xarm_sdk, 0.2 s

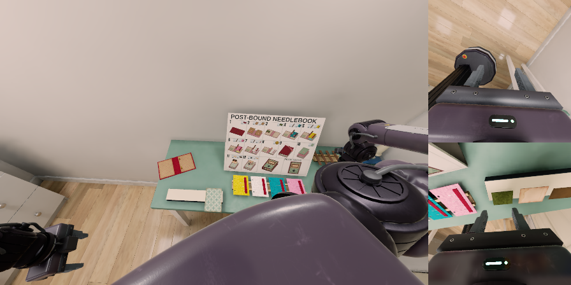R 77 -593 870, -26 21 -94, -63 -77 0, 55. L 330 329 920, 0 0 -100, 99 -15 0, 70. Base. Head -29 52. Camera 118 -38 1484, 54 -30 -79, -48 -88 0
right.set_servo_cartesian([76.6, -592.6, 869.6, -179.9, 19.6, -39.4])
right.set_gripper_position(422)
left.set_servo_cartesian([329.7, 328.5, 919.6, 179.9, 0.0, 81.1])
left.set_gripper_position(539)
base.move(0.0, 0.0, 0.0)
head.move(-28.5, 51.6)

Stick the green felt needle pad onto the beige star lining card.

right.set_servo_cartesian([71.0, -601.3, 869.7, -179.9, 19.7, -38.7])
left.set_servo_cartesian([329.8, 328.6, 919.4, 179.9, 0.1, 81.1])
head.move(-28.4, 51.6)
